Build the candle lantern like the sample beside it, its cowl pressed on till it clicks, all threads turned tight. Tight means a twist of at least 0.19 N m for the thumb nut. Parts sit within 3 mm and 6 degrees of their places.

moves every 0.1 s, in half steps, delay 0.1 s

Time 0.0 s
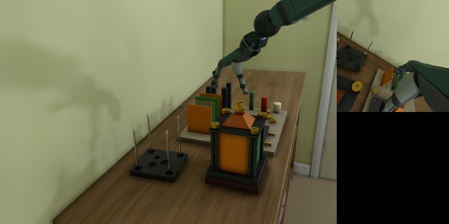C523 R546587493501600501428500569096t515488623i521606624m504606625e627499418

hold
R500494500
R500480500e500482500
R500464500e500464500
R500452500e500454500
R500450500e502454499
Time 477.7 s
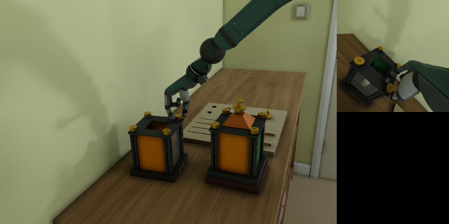C523 R502604482500600499407501536002t502533624i529556625m507544569e598500450

Rt514511498i493488495
Rt514511498
Ri493489495
Rt514514496
Rt513515495i494488494
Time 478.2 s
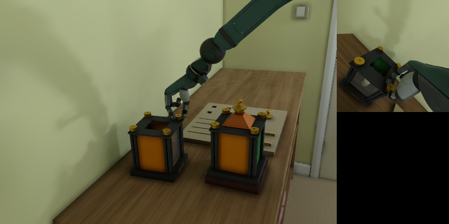C523 R502604482500600500407501536006t507530625i524558625m507544569e598500450

Rt513517494i495487494
Ri495485494
Rt510519494
Rt508519493i499484494
Rt501500499i498501500
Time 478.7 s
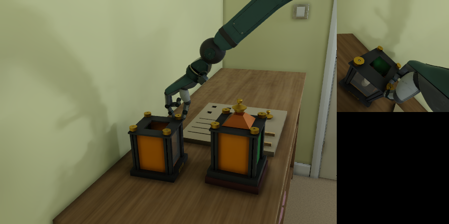C523 R502604482500600500407501536009t517529625i516561625m507544569e598500450

Rt500497499i499504500
Rt499496500i499505500
Rt495498499i503503499
Rt489500500i509500500
Rt485505500i514496500
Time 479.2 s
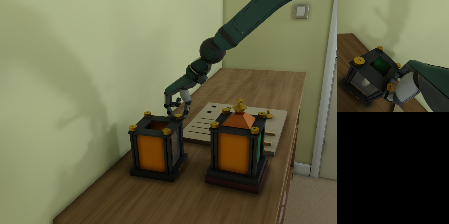C523 R502604482500600499407501536015t512525624i518566625m507544569e598500450

Rt487507500i513493500
Rt495509500i506491499
Rt505513499i497488497
Rt512516498i492484495
Rt514511499i493488496
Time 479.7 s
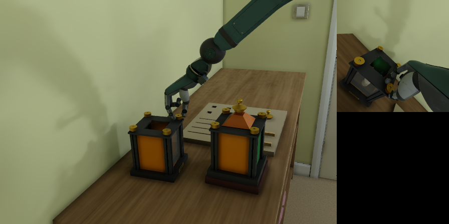C523 R502604482500600499407501536001t503534624i528556624m507544569e598500450

Rt514510498
Ri494489495
Rt514512496i494488494
Rt514514495i494488494
Ri494487494
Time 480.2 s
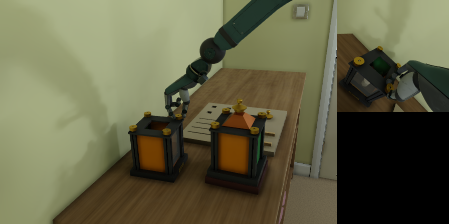C523 R502604482500600500407501536006t507531625i524558625m507544569e598500450

Rt513516494i495486494
Rt511518494i496485494
Rt510519494
Rt504501500i497501500
Rt503498499i499503500
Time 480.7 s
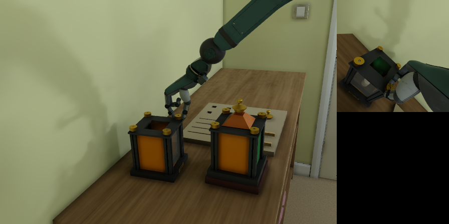C523 R502604482500600500407500536010t515528625i516562625m507544569e598500450

Rt502496499i499505500
Rt499497499i501503499
Rt492499500i507501500
Rt486503500i512497500
Rt485507500i514494500
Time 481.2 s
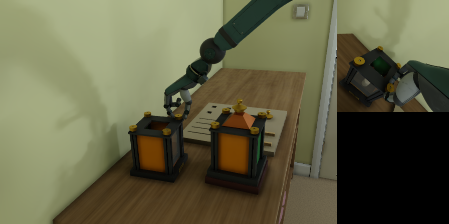C523 R502604482500600499407501536014t509526624i522565625m507544569e598500450

Rt491508500i509492499
Rt501511499i501490498
Rt510515498i494486496
Rt512516497i491484495
Rt514511499i493488496
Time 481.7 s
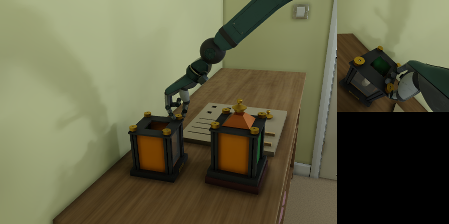C523 R502604482500600499407501536001t503534624i528556625m507544569e598500450

Rt514511498
Rt514512497i495489494
R500502500t514513496i494488494
Rt514514495i494487494
Rt514515495i494486494
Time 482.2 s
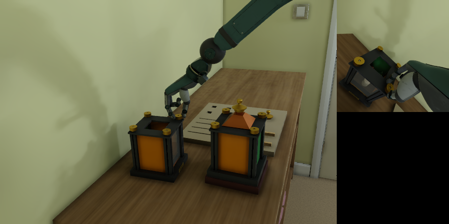C523 R502604482500600500407501536006t507531624i523559625m507544569e598500450

Rt513517494
Rt512518494i497485494
hold
Rt505500500i498502500
Rt503497500i499505500
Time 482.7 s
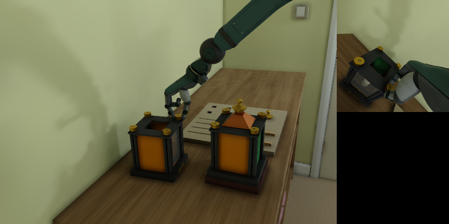C523 R502604482500600500407500536010t515528625i516562625m507544569e598500450

Rt501496500
Rt495498499i504502499
Rt488501500i510498500
Rt485506500i514495500
Rt488508500i511493500
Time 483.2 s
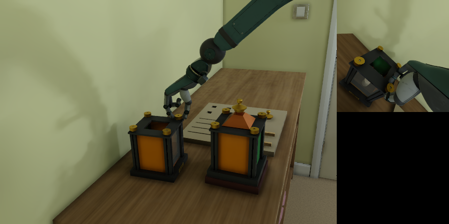C523 R502605482500600499407501536013t506527625i525564625m507544569e598500450

Rt497510499i504491499
Rt506513498i496487497
Rt512516497i492484495
Rt514511499i493488496
Rt514511498
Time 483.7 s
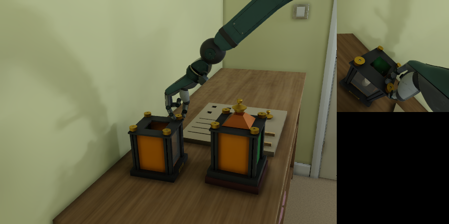C523 R502605482500600499407501536002t504533624i527556625m507544569e598500450

Ri494489495
Rt513513496i494488494
Rt513515495i494487494
Rt512516494i494487493
Rt512518494
